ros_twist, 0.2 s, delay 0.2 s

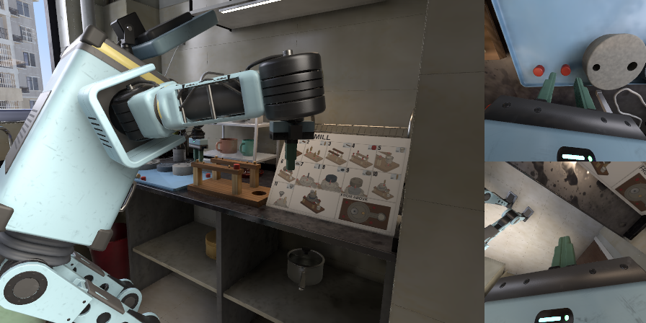R 433 -354 201, 1 -1 -100, 85 -52 1, 0. L 576 391 74, -1 -1 -100, 0 100 -1, 35. Base. Camera -155 -873 363, 62 76 -19, 78 -63 1

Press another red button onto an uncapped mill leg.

right_twist: {linear: {x: 0.000, y: 0.000, z: 0.000}, angular: {x: 0.00, y: 0.00, z: 0.00}}
right_gripper: {position: 0.000}
left_twist: {linear: {x: 0.002, y: 0.001, z: -0.093}, angular: {x: 0.02, y: -0.01, z: 0.00}}
left_gripper: {position: 0.035}
cmd_vel: {linear: {x: 0.000, y: 0.000}, angular: {z: 0.00}}
